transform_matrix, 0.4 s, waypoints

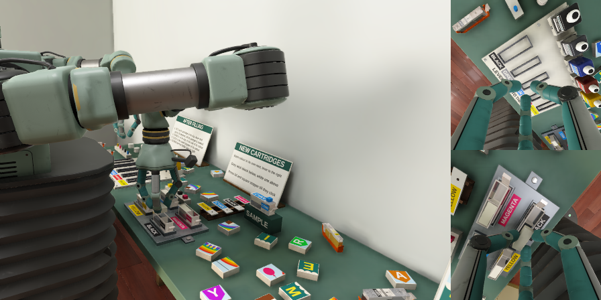R 323 -86 62, 1 -6 -100, -100 -4 0, 21, tips 0 -20 146, 16 9 146, -15 9 146. L 395 383 129, 0 0 -100, 100 -2 0, 17, tips 0 16 147, 14 -8 147, -14 -9 146. Base. Camera 42 -746 390, 56 79 -26, 82 -56 5
right matrix: 0.037 -0.999 0.005 0.323 -0.998 -0.038 -0.055 -0.086 0.055 -0.003 -0.998 0.062; gripper: 0.021; thumb: 0.000 -0.020 0.146; index: 0.016 0.009 0.146; middle: -0.015 0.009 0.146
left matrix: 0.015 1.000 0.001 0.395 1.000 -0.015 -0.001 0.383 -0.001 0.001 -1.000 0.129; gripper: 0.017; thumb: 0.000 0.016 0.147; index: 0.014 -0.008 0.147; middle: -0.014 -0.009 0.146
base: 0.000 0.000 0.000

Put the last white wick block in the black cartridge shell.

right matrix: 0.011 -1.000 0.005 0.323 -0.998 -0.012 -0.065 -0.085 0.065 -0.005 -0.998 0.052; gripper: 0.007; thumb: 0.000 -0.017 0.145; index: 0.015 0.007 0.144; middle: -0.015 0.007 0.146
left matrix: 0.015 1.000 0.002 0.396 1.000 -0.015 -0.001 0.383 -0.001 0.002 -1.000 0.129; index: 0.014 -0.009 0.146
